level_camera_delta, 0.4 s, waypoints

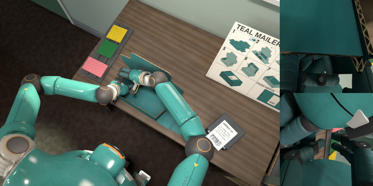R -152 947 397, -68 63 38, -62 -77 17, 11, tips 0 -10 142, 12 18 147, -12 17 147. L -138 1006 383, 31 78 53, -86 0 51, 16, tips 0 19 146, 12 -16 145, -12 -12 144. Base. Camera 1042, -8 95 31, 100 8 0

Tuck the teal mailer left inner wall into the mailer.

R503511498499500500517t500482505i500500500m500500500 L500500501500500500485t500492498i500506497m500506498 B500500500
